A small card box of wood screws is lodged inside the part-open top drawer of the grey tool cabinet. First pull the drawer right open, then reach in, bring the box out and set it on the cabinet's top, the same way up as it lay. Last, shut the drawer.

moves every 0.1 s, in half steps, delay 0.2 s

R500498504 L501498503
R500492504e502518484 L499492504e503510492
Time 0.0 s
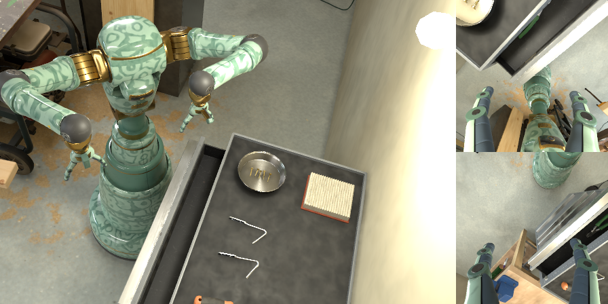C553 R440757416500600501588500548083t500451596i500549597e392727456 L509767468500600500412500452083t500550596i500451597e547734518

R500476504e502538467 L499478504e506516483
R499464502e507538462 L499464502e505512481
R497458501e513520471 L499458502e501504481
R499460504e512494485 L500462504e500502483
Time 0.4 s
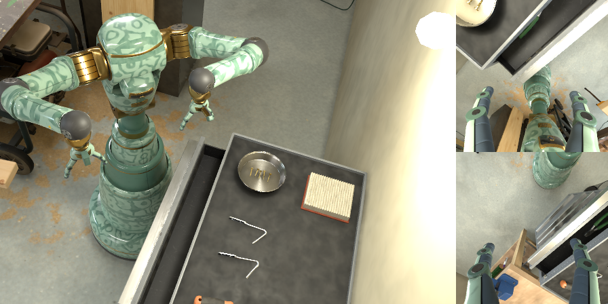C553 R440754416500600501588500548083t500450596i500549597e392731453 L509764468500600500412500452083t500550596i500451597e548736516

R500474504e508484495 L500476504e497510484
Le499520487
hold
hold
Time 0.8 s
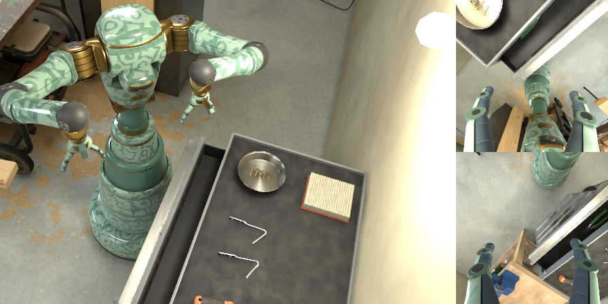C553 R440747416500600501588500548083t500450596i500549597e393732449 L509758468500600500412500452083t500550596i500451597e548737513

hold
R515512506500506500500t500502500i500497500
R531530507500514500500t500505500i500495500e511496498
R547548506498520499500e516492497 L501498503
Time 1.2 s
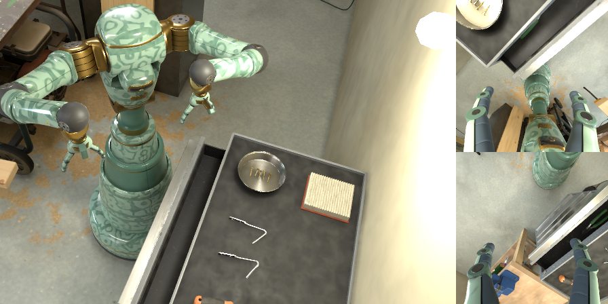C553 R440748416500600501588500547083t500451596i500549597e393731449 L509758468500600500412500452083t500550596i500451597e548739512

R555560507498524499500t500504500i500496500e525500490
R562568510500528500500t500504500i500496500e536512483
R566572511500530500500t500504500i500496500e543518482
R567574510500530500500i500499500e547522481
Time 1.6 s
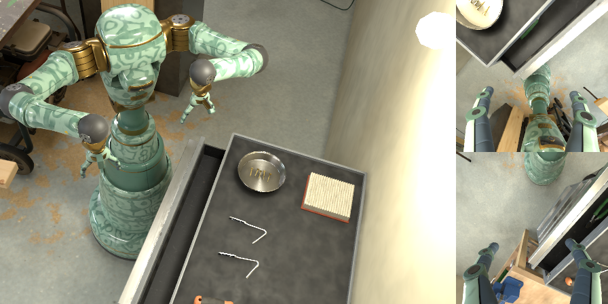C553 R451759417500600500595500532076t500456597i500543597e397731448 L509757468500600500412500452083t500550596i500451597e548738512

R567574510498530499500t500508501i500485501
R567574510498530499500t500501500i500499500
R567574510500530500500t500508501i500486500
R565574509501530498500t500497499i500506499
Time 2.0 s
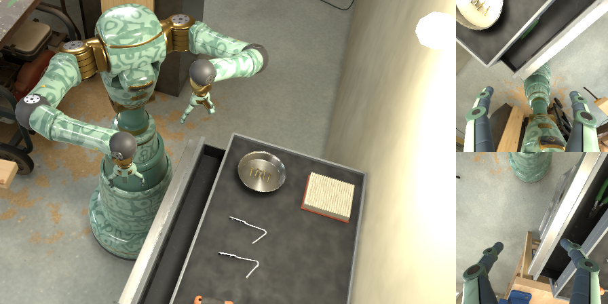C553 R466776419500600500600501510061t500463597i500535598e406736444 L509757468500600500412500452083t500550596i500451597e548738512

R564574511501530498500
R562574510498530499500
R560574509498528499500
R547574506500522500500
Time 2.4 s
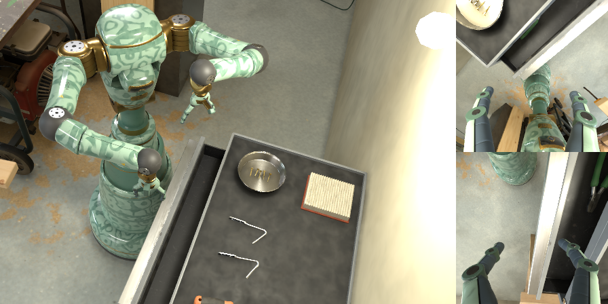C553 R481793420500600500599500486065t500461597i500537597e419743442 L509757468500600500412500452083t500550596i500451597e548738512

R532572505500516500500
R518564504
R506554502
R499540502
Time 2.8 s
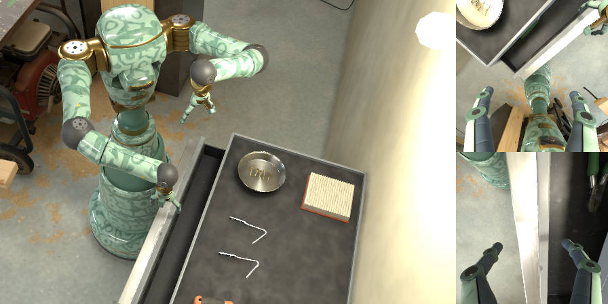C553 R490810421500600500596500471068t500460596i500539597e431752442 L509758468500600500412500452083t500550596i500451597e548738512

R499526504
R499512504
hold
hold
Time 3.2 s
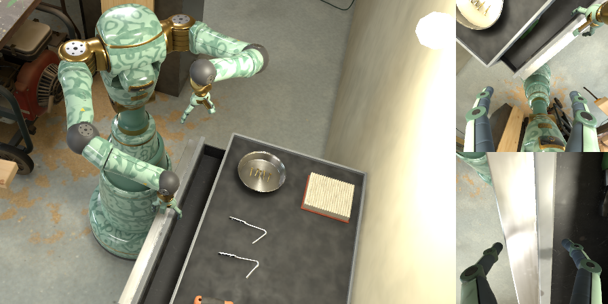C553 R491818421500600500596500472068t500460596i500539597e433757443 L509757468500600500412500452083t500550596i500451597e548738512

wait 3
R497496503
hold
R497496503
hold
hold
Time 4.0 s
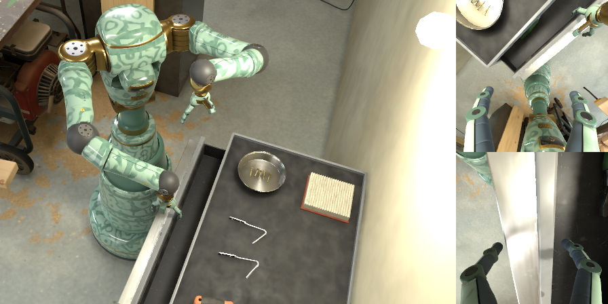C553 R491818422500600500596500472068t500460596i500539597e433758443 L509757468500600500412500452083t500550596i500451597e548738512

Rt500507500i500495500
Rt500514500i500489500
Rt500512500i500489500
Ri500489500
Rt500496500i500497500
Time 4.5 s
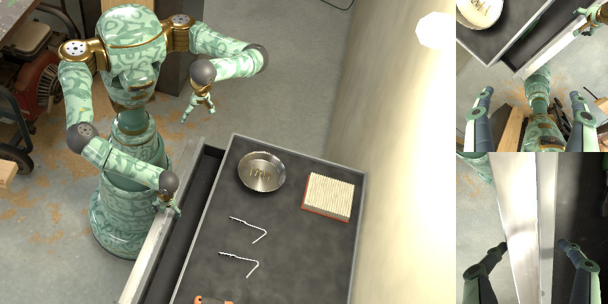C553 R490818422500600500596500472053t500469596i500533597e433757443 L509757468500600500412500452083t500550596i500451597e548738512

Rt500506500i500485498
Rt500519497i500470491
Rt500527493i500463483
Ri500465484
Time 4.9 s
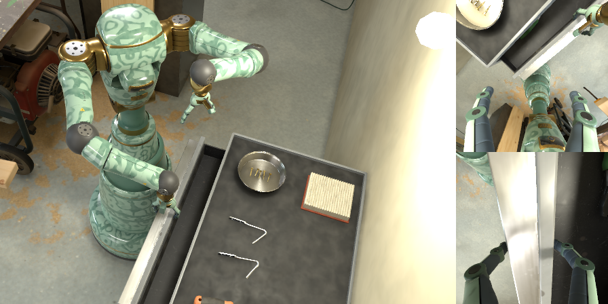C553 R491818421500600500596500472046t500469597i500526597e433757443 L509758468500600500412500452083t500550596i500451597e548738512

Rt500532489i500461478
hold
Rt500531490
R497498503t500530490
R483498506e491492497
R465498513
R442498519t500527491
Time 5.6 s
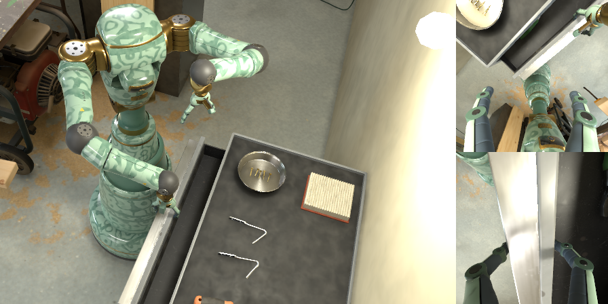C553 R490818422500600500596500472043t500472596i500526597e433757443 L509758468500600500412500452083t500550596i500451597e548738512

R423496525t500524492
R406498529
R397498532
R394498534
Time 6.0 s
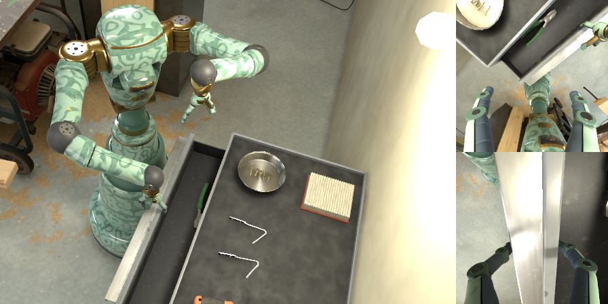C553 R478818425500600500596500472043t500475596i500529596e421755441 L509757468500600500412500452083t500550596i500451597e548738512

R391498535
R391498535e404490529
R394498534
R401498532
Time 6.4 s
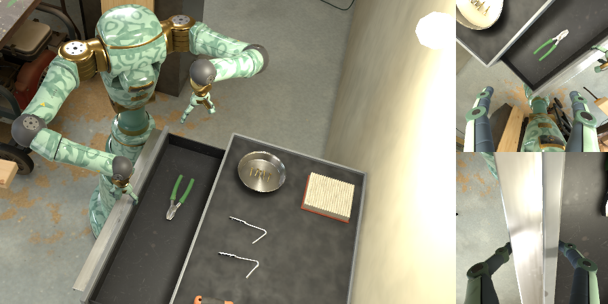C553 R456818432500600500596500472043t500475596i500529596e399754444 L509757468500600500412500452083t500550596i500451597e548738512

R408498530
R420498526
R434498523
R448498519
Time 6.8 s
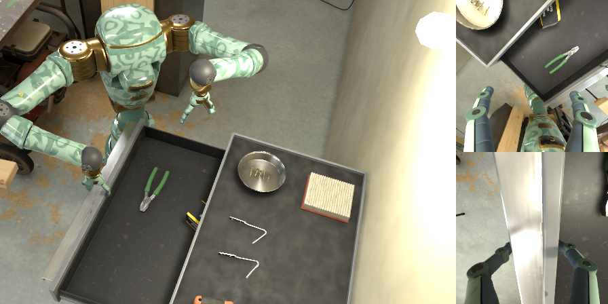C553 R435818438500600500596500472043t500475596i500529596e380753453 L509757468500600500412500452083t500550596i500451597e548738512

R458498516
R470498512
R481498510
R492498505
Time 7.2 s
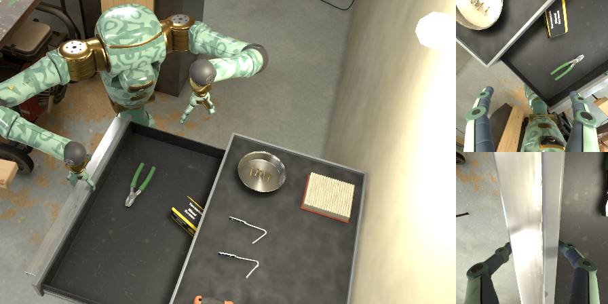C553 R425818441500600500596500472044t500475596i500529596e370754462 L509757468500600500412500452083t500550596i500451597e548738512

hold
hold
hold
L497514490495498496500e497498497
L496534477491494495500e495492496
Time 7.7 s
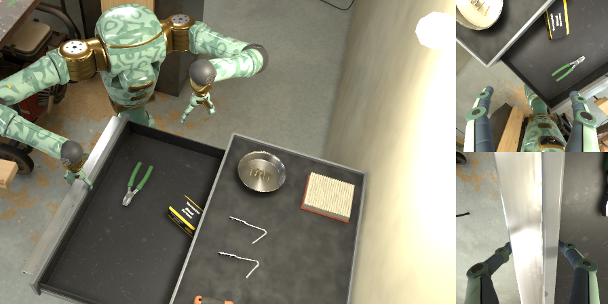C553 R423818441500600500596500472044t500475596i500529596e368754464 L509757468500600500412500452083t500550596i500451597e548738512

L494554464486490491500e491492490
L495570451481486487500e488506481
L494580442480484484500
L492584440480484484500
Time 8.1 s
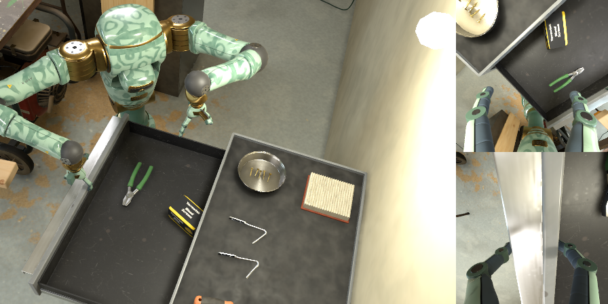C553 R423818441500600500596500472044t500475596i500529596e368754464 L508767461506600493415501447083t500550596i500451597e547737511

L490588439478484484500
L490588439478484484500
L492584442478484484500
L493578444480484484500
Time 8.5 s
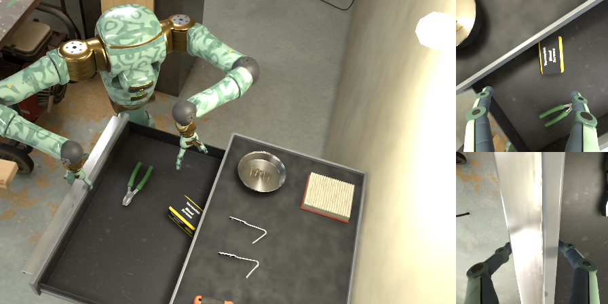C553 R423818441500600500596500472044t500475596i500529596e368754464 L507786447520596479423502437083t500550596i500451597e542744504

L492568452483488487500
L493556461484490490500
L498542471488492491500
L498530482492494493500
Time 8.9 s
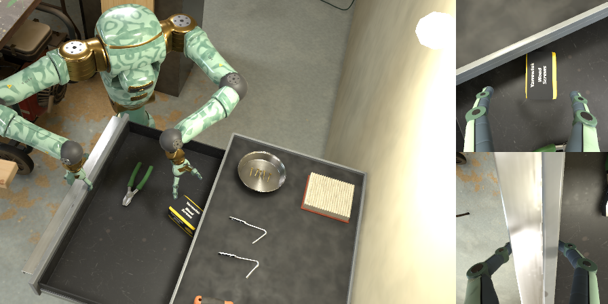C553 R423818441500600500596500472044t500475596i500529596e368754464 L505803435532589469430501429083t500550596i500451597e534753495

L499514491
hold
hold
hold
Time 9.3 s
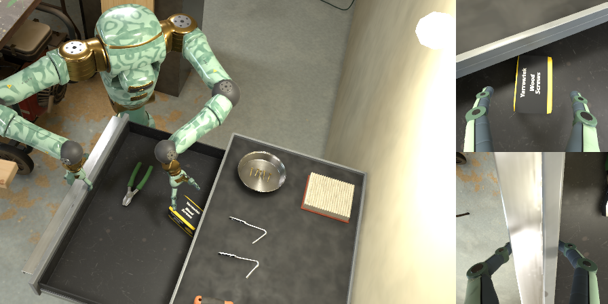C553 R423818441500600500596500472044t500475596i500529596e368754464 L505808430537586466433500426083t500550596i500451597e529757492

hold
hold
L500496506
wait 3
L504512500
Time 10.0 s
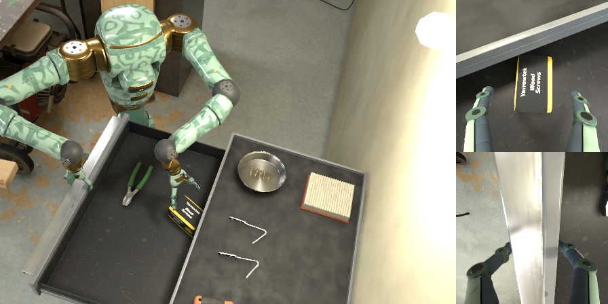C553 R423818441500600500596500472044t500475596i500529596e368754464 L505808431537586466433500426083t500550596i500451597e529757492

L508528495
L509542493
L507550492
L507548494
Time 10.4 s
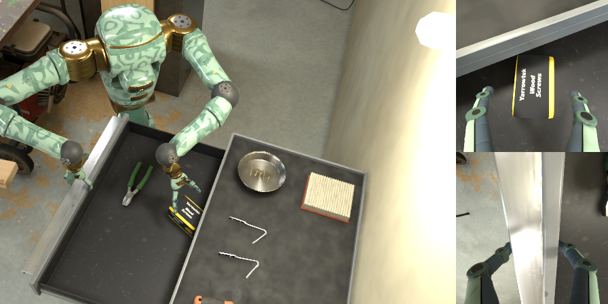C553 R423818441500600500596500472044t500475596i500529596e368754464 L506812429537586466433500426083t500550596i500451597e528759492

L505542498
L503532499
L502520501
L501510503
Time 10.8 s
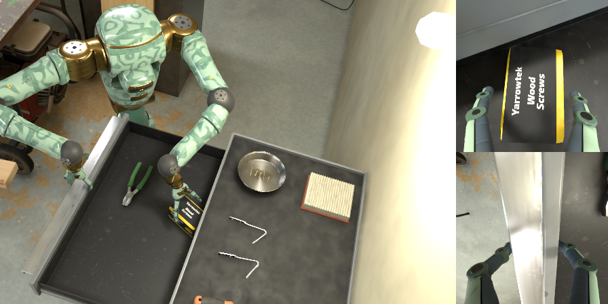C553 R423818441500600500596500472044t500475596i500529596e368754464 L507823428537586466433500426083t500550596i500451597e526765492

hold
hold
hold
R501498503500500500500 L500498504500498500500
hold
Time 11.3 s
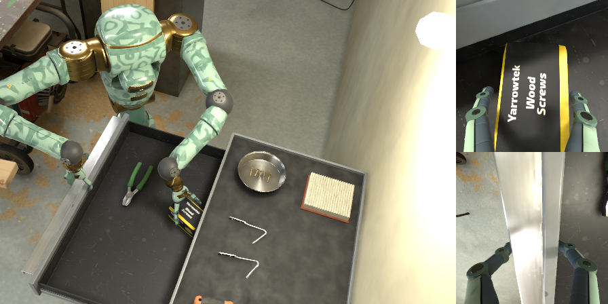C553 R423818441500600500596500472044t500475596i500529596e368754464 L507825427537587466433500426083t500550596i500451597e525766491

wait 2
R501498503
hold
Ri500456478
hold
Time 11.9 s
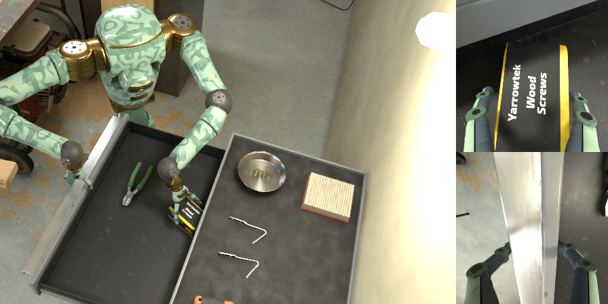C553 R424818441500600500596500472043t500474596i500528596e368754464 L507825428538587467433501426083t500550596i500451597e525766491

Rt500518495i500466488 Lt500495500i500507500
Rt500506499i500489499 Lt500488500i500512500
Rt500499500i500501500 Lt500488500i500511500
Rt500497500i500504500 Lt500490500i500511500
Rt500494500i500505500 Lt500500501i500503501
Rt500482500i500517500 Lt500491502i500519501
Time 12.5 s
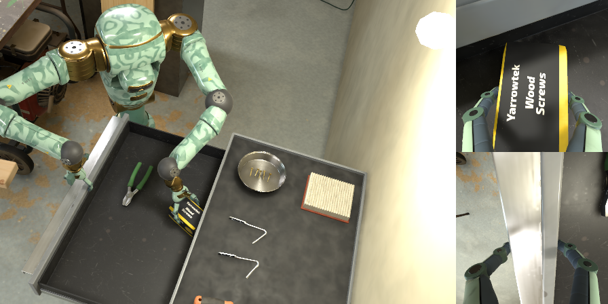C553 R424818441500600500596500472048t500472596i500531597e368754464 L507825428538587467433501426069t500541596i500461597e525766491

Rt500482501i500518500 Lt500480501i500533497
Rt500488501i500513500 Lt500476500i500536495
Rt500494500 Lt500475499i500537492
L501498503t500474498
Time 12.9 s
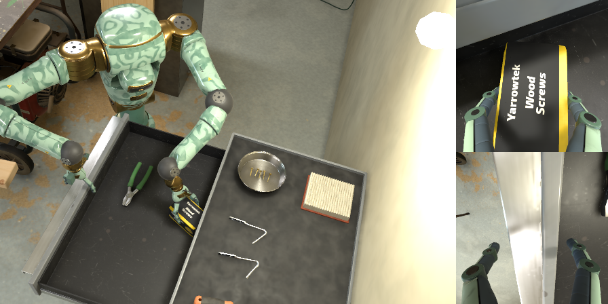C553 R424818441500600500596500472083t500454597i500548597e368754464 L507825428538587467433501426066t500540597i500463598e525766491

Ri500499500
Li500538492
hold
hold
R500494504
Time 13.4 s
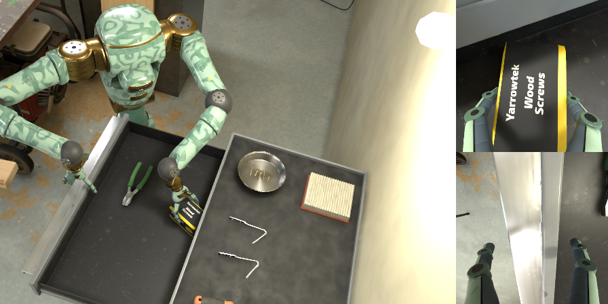C553 R424818441500600500596500472083t500451597i500549597e368754464 L507825428538587467433501426065t500539597i500462597e525766491

R499480504
R497468503
R496468505500494500500
R499474504498486499500
R501480503496476499500
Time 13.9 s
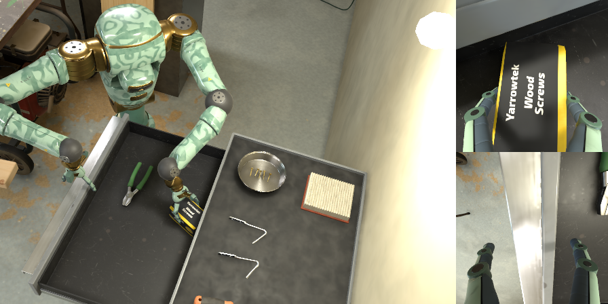C553 R423814441500600500596500472083t500451597i500549597e367753465 L507825428538587467433501426065t500539597i500462597e525766491

R501484503496468499500 L501496503
R500484504496464499500 L501492503
R500482504496464499500 L499486504
R501482503494464498500 L492480505
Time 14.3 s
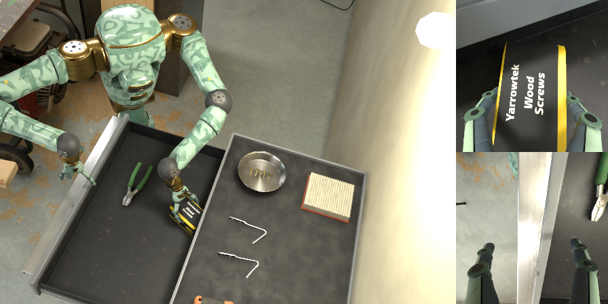C553 R423810441501600498599498488083t500451597i500549597e366753466 L507825428538587467433501426065t500539597i500462597e525766491

R499482504494464498500 L479478510
R499486504496464499500 L465482515
R499490504496464499500 L455480518
R497494503496464499500 L460466515500496500500
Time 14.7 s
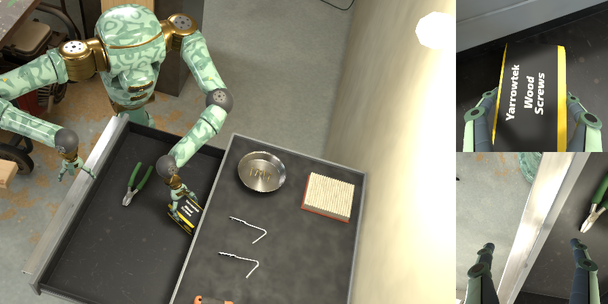C553 R423806441504600495599497516083t500451597i500549597e364753469 L505822428538587467433501426065t500539597i500462597e525765491

R496496505494464498500 L471446511499492502500
R493496506494466498500 L485422505497486501500
R492496505496466499500 L496404505500484500500
R489496507496464499500 L500394504500482500500
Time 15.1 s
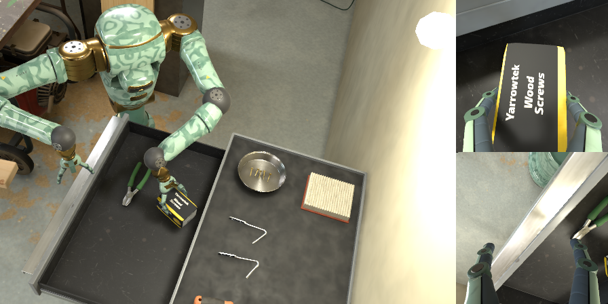C553 R422805442507600494590497543083t500451597i500549597e362753471 L497815431538587468435500424065t500539597i500462597e523762489

R486494508496464499500 L506392502500482500500
R484492509496466499500 L523402500500480500500
R485494507497466497500 L545420499500478500500
R489496507496464499500 L573448497500478500500
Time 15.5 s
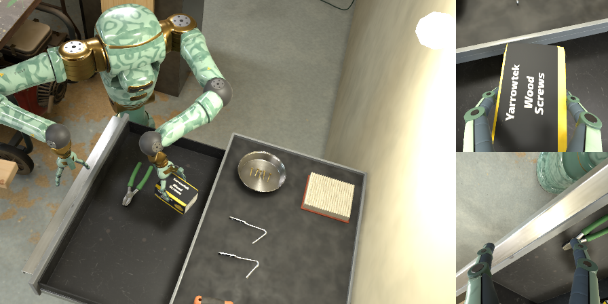C553 R420804442510599493575497566083t500451597i500549597e360753475 L497794431542587473446500416065t500539597i500462597e522751488

R493496506494464498500 L593472496500480500500
R496498505494464498500 L599486496500482500500
R494498504496464499500e498506510 L595494497498484499500
R492500504496466499500 L585496495499486497500
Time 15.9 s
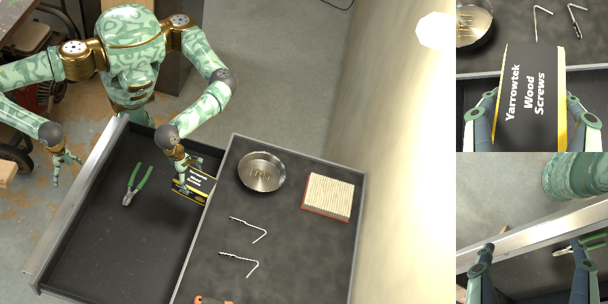C553 R417804443514599494555498583083t500451597i500549597e358754479 L512782429546587481461500408065t500539597i500462597e527745491

R492504504496468499500 L576498496501486498500
R492514505498480499500 L565500498500488500500
R492526505 L553508500500490500500
R493542506 L535524502498494499500
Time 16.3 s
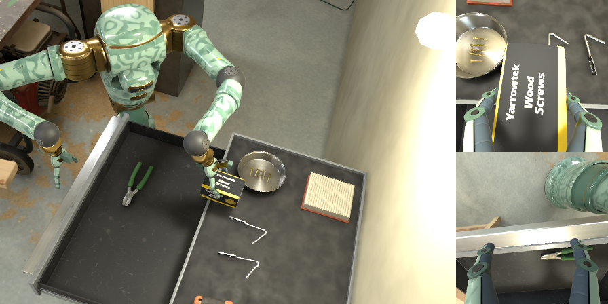C553 R416804444516598495531500595083t500451597i500549597e356755482 L531782428548587486472500404065t500539597i500462597e531745494

R498552506 L520538503
R501546503 L508544503
R502532501 L501542503
R501516503 L499534504
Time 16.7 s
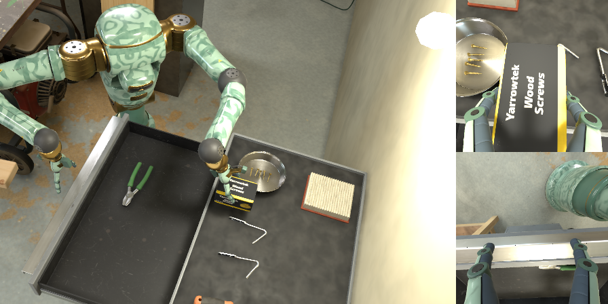C553 R414813444517598495529500596083t500451597i500549597e357755481 L539788427549586488476500403065t500539597i500462597e532749495

L499524504
L500516506
L500508504
hold
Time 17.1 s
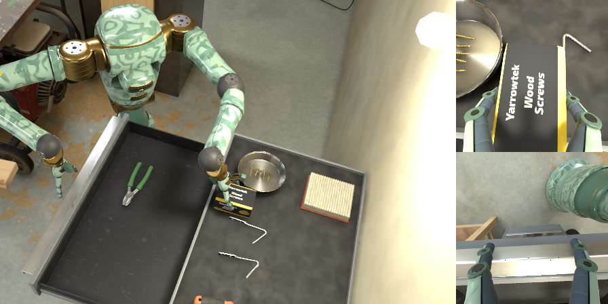C553 R414818444517598495529500596083t500451597i500549597e357755480 L540796427549586488476500403065t500539597i500462597e532753494

hold
hold
hold
hold
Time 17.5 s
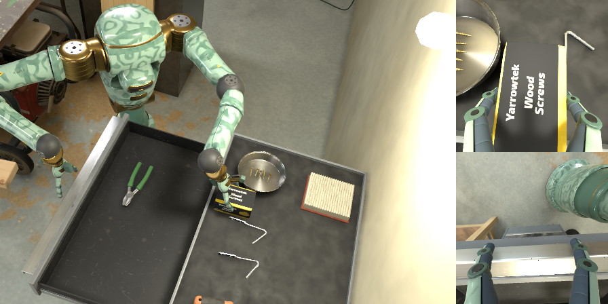C553 R414818444517598495529500596083t500451597i500549597e357755480 L540798427549586488476500403065t500539597i500462597e532754494

R503498503
hold
hold
L500496504
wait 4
L500496504
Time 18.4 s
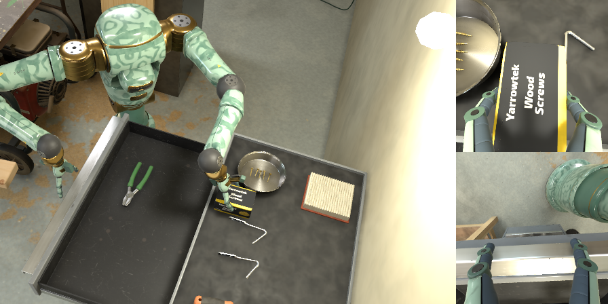C553 R415818444517598495529500596083t500451597i500549597e357755479 L540798427549586488476500403065t500539597i500462597e532754494

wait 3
L500498504t500484500i500526498
Lt500496501i500506501
Lt500501500i500498500
Lt500503500i500497500
Lt500506500i500494500
Lt500507500i500492500
Li500495500
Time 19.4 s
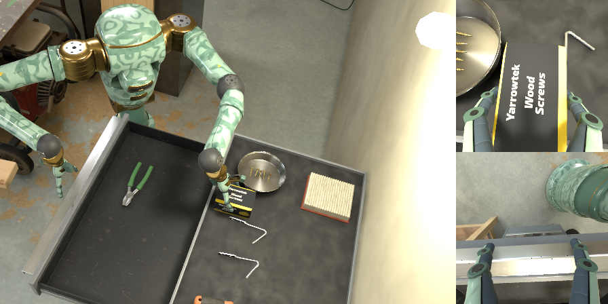C553 R415818444517598495529500596083t500451597i500549597e357755479 L540798427549586488476500403071t500542597i500460597e532754494

Lt500501500
hold
hold
R506498502 L499494504
R520498499 L494482504
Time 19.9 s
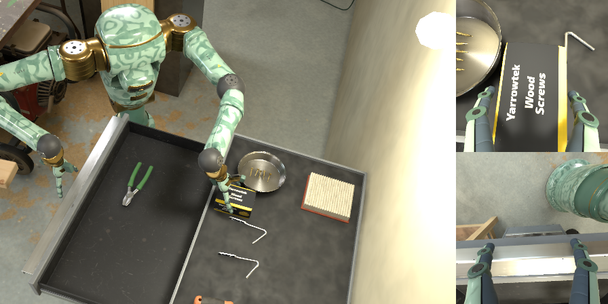C553 R415818444517598495529500596083t500451597i500549597e358755479 L540798427549586488476500403083t500548597i500453597e532754494

R534498493 L492466505
R547498489 L492454505
R564498483 L493448508
R582498479 L497440514
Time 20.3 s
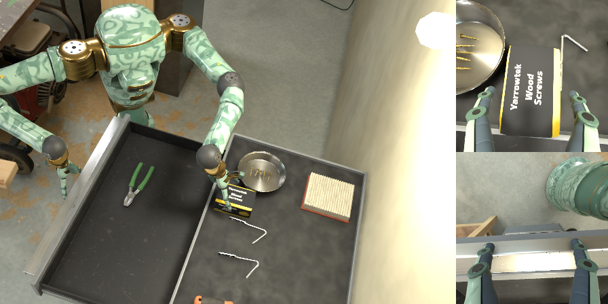C553 R419818443517599495529500596083t500451597i500549597e360754475 L538792428549586488476500403083t500547597i500453597e532752494

R594498475 L499438527
R601498473 L503444555
R603498474 L507452579
R604498472t500499499e593496438 L509458591
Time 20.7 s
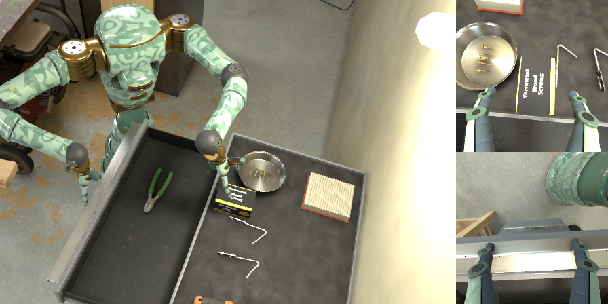C553 R437818437516599495529500596083t500451597i500550596e371754460 L537780432549586488476500403083t500547597i500453597e535745497

R604498472e598496447 L510462593e547470564
R604498472e601500456 L511464587e537462562
R604498472t500499500i500498501 L508470577e527462559
R604498472 L508478560e518474545
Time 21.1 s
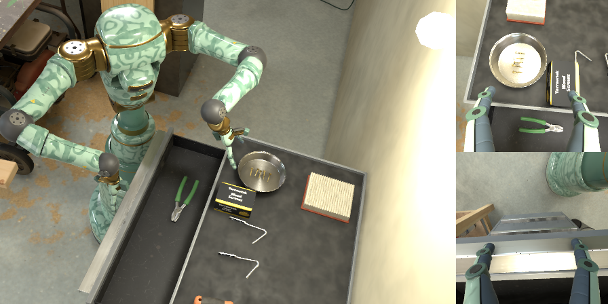C553 R459818431516599495529500596083t500451596i500550596e391754447 L539771451549586488476500403083t500547597i500453597e546739510

R604498472 L506484543
R602498471 L502492522
R597498474
R585498478
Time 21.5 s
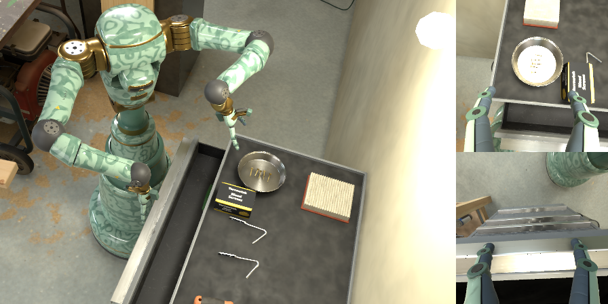C553 R481818425516599495529500596083t500450596i500550597e413755441 L541767462549586488476500403083t500547597i500453597e551733521

R573498480
R562498482
R552496487
R539498491
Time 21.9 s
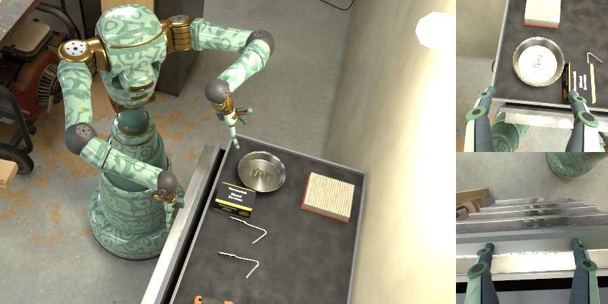C553 R498818419516599495529500596083t500450596i500550597e432758443 L541767462549586488476500403083t500547597i500453597e552733522

R530498494
R518498496i500499500
R509498499i500500499
hold
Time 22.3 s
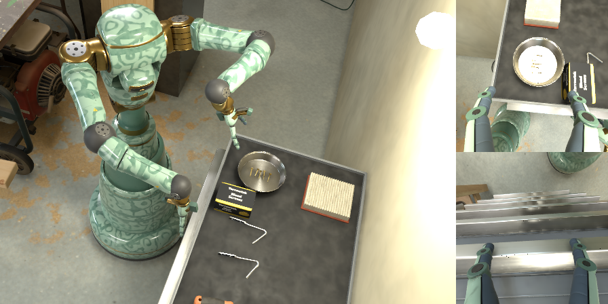C553 R507818417516599495529500596083t500450596i500549597e443760446 L541767462549586488476500403083t500547597i500453597e552733522

hold
hold
Rt500501500i500500501
hold
hold
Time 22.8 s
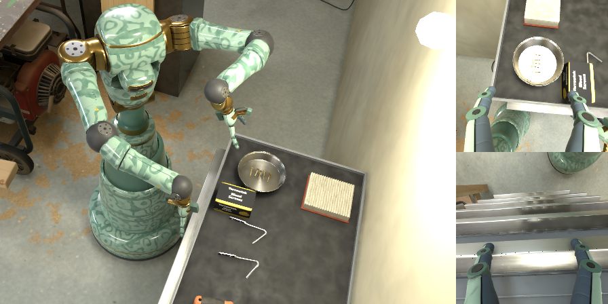C553 R507818417516599495529500596083t500450596i500549596e445761447 L541767462549586488476500403083t500547597i500453597e552733522

hold
hold
R485496507 L503500503
R460492515
